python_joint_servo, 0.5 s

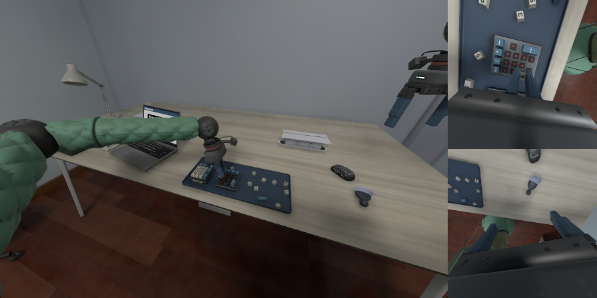R joints 19 113 3 120 120 -98 29, 491 -531 1091, 0 0 -100, 0 -100 0, 110. L joints 95 33 -95 114 102 -73 -34, 643 -33 813, -12 -27 -96, -92 39 1, 13. Torso joints 457. Camera 149 -9 1238, 85 -5 -53, -6 -100 0
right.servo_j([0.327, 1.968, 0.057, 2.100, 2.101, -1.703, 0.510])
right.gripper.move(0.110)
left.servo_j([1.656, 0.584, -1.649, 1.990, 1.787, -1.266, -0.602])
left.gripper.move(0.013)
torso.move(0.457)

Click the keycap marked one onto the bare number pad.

left.servo_j([1.632, 0.586, -1.658, 1.991, 1.761, -1.246, -0.595])
left.gripper.move(0.000)
